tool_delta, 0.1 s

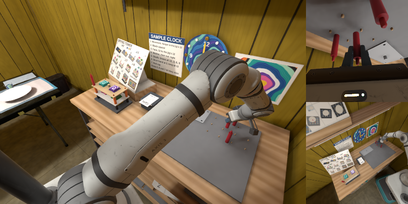R 385 574 541, -8 86 50, -99 0 -17, 16. Camera 660, -2 63 78, 100 4 0

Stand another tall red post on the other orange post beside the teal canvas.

R467534495500500500484
